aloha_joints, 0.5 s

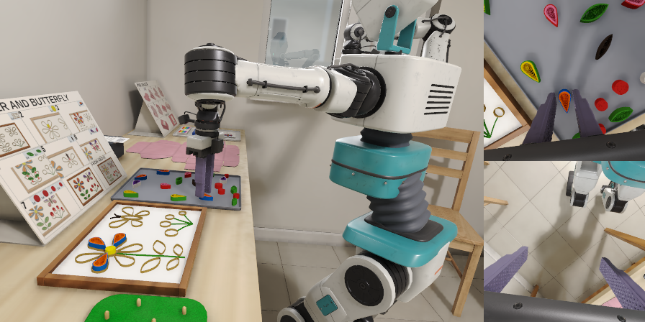R joints -16 138 44 123 -41 80 -125, 312 -203 273, 0 0 -100, 0 100 0, 128. L joints 108 80 -121 120 -94 77 65, 358 375 28, 0 0 -100, 43 -90 0, 30. Torso joints 320. Base. Camera -318 856 370, 71 -65 -28, -65 -75 9
[1.889, 1.403, -2.118, 2.092, -1.644, 1.340, 1.128, 0.23, -0.276, 2.406, 0.776, 2.155, -0.724, 1.389, -2.186, 1.00, 0.320, 0.000, 0.000, 0.000]

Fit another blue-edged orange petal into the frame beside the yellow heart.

[1.877, 1.400, -2.122, 2.088, -1.652, 1.328, 1.135, 0.15, -0.276, 2.406, 0.776, 2.155, -0.724, 1.389, -2.186, 1.00, 0.320, 0.000, 0.000, 0.000]
